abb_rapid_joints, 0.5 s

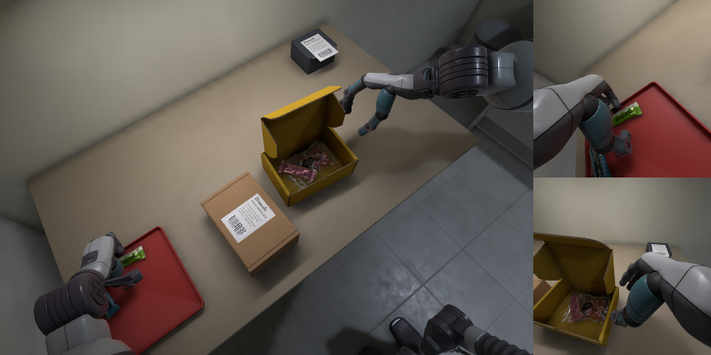R joints 67 54 -53 123 40 -63 83, 679 -124 148, 7 50 -86, 98 -19 -3, 61, tips 22 17 153, 30 99 155, 6 99 155. L joints 55 62 -35 82 65 -50 3, 768 562 22, 0 -1 -100, -99 10 0, 35, tips 23 -20 140, 23 -96 141, 8 -55 93. Torso joints 470. Base. Camera 413 335 776, 38 -24 -89, -61 -79 -4
T_ROB_R: MoveAbsJ [67.2,54.2,-53.1,122.8,40.3,-63.1,83.4], vmax, fine, tool0;
T_ROB_R: g_MoveTo 61.0;
T_ROB_R: Set_thumb [21.7,17.2,153.1];
T_ROB_R: Set_index [29.9,98.6,154.6];
T_ROB_R: Set_middle [5.8,98.5,154.6];
T_ROB_L: MoveAbsJ [55.5,61.9,-34.5,81.6,65.5,-49.9,2.5], vmax, fine, tool0;
T_ROB_L: g_MoveTo 35.0;
T_ROB_L: Set_thumb [22.7,-19.8,140.1];
T_ROB_L: Set_index [23.1,-95.8,140.9];
T_ROB_L: Set_middle [8.5,-54.6,93.2];
Set_torso [470.3];
Set_base [0.0,0.0,0.0];

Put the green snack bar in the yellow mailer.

T_ROB_R: Set_thumb [21.6,17.5,153.1];
T_ROB_R: Set_index [29.9,98.2,155.1];
T_ROB_R: Set_middle [6.0,97.8,154.7];
T_ROB_L: MoveAbsJ [54.6,62.6,-34.4,82.5,65.7,-49.6,2.9], vmax, fine, tool0;
T_ROB_L: g_MoveTo 35.6;
T_ROB_L: Set_thumb [22.6,-19.8,140.1];
T_ROB_L: Set_index [22.7,-96.6,141.2];
T_ROB_L: Set_middle [8.5,-53.9,92.5];
Set_base [0.1,0.1,0.0];
